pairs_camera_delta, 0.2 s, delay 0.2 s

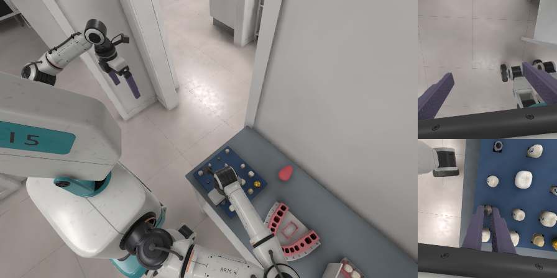R 66 256 871, 5 52 86, 76 -57 30, 13. L -361 -223 906, 5 51 86, 78 51 -35, 128. Base. Camera 1786, -5 -51 -86

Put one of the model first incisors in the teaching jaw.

R: position x=+13 y=-18 z=-57 rotation rx=+0.2 ry=-0.4 rz=-0.9 grip=-4 | L: position x=+0 y=+0 z=+0 | base forward=+0 left=+0 turn_left=+0.0
